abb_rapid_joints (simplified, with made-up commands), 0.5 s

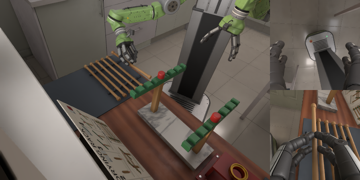R joints 44 -28 65 49 94 -118 8, 447 -270 77, 45 69 -57, 89 -32 31, 0, tips 18 -7 147, 18 5 147, -18 11 147, -18 -14 146. L joints -19 -66 86 102 117 158 -154, 300 95 214, 7 -12 -99, -30 -95 10, 126, tips 18 74 147, 18 -74 147, -18 -74 147, -18 74 147. Torso joints 737. Base. Camera 1111 96 652, -62 -31 -72, -50 87 5
T_ROB_R: MoveAbsJ [44.0,-27.9,64.8,48.6,94.1,-118.5,7.8], v10, fine, tool0;
T_ROB_R: g_MoveTo 0.0;
T_ROB_R: Set_thumb [18.3,-7.2,146.7];
T_ROB_R: Set_index [18.4,5.1,146.9];
T_ROB_R: Set_middle [-18.4,11.3,146.8];
T_ROB_R: Set_ring [-18.4,-13.6,146.5];
T_ROB_L: MoveAbsJ [-19.2,-65.8,86.1,102.3,117.2,158.2,-154.3], v10, fine, tool0;
T_ROB_L: g_MoveTo 126.1;
T_ROB_L: Set_thumb [18.4,74.0,146.6];
T_ROB_L: Set_index [18.4,-74.1,146.5];
T_ROB_L: Set_middle [-18.4,-74.1,146.5];
T_ROB_L: Set_ring [-18.4,74.1,146.5];
Set_torso [736.6];
Set_base [0.0,0.0,0.0];

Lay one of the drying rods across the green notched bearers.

T_ROB_R: MoveAbsJ [37.0,-26.0,74.9,41.9,114.7,-128.8,23.5], v300, fine, tool0;
T_ROB_R: g_MoveTo 0.1;
T_ROB_R: Set_thumb [18.3,-4.6,145.3];
T_ROB_R: Set_index [18.4,-0.8,144.5];
T_ROB_R: Set_middle [-18.4,5.5,144.9];
T_ROB_R: Set_ring [-18.4,-7.8,144.5];
